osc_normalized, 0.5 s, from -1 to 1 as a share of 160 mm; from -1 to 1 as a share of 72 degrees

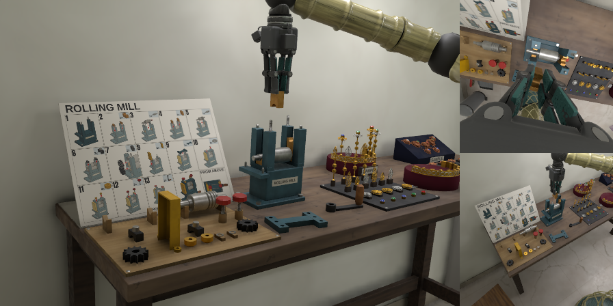R 735 -435 309, -1 0 -100, -61 -79 0, 18. Base. Camera 369 740 400, 37 -90 -22, -92 -39 4

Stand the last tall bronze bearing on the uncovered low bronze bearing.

[0.186, -0.030, -0.054, 0.000, 0.001, 0.049, 1.00, 0.000, 0.000, 0.000]
